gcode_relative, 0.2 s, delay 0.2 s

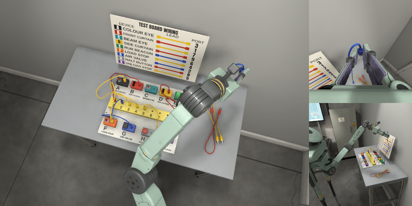R 878 77 1334, 81 -38 -43, -43 -90 -1, 13. Base. Camera 437 179 2020, 31 15 -94, 42 -91 -1

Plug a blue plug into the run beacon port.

G91 G1 X2.5 Y-7.7 Z-3.1 A0.0 B0.0 C0.0 S8.2
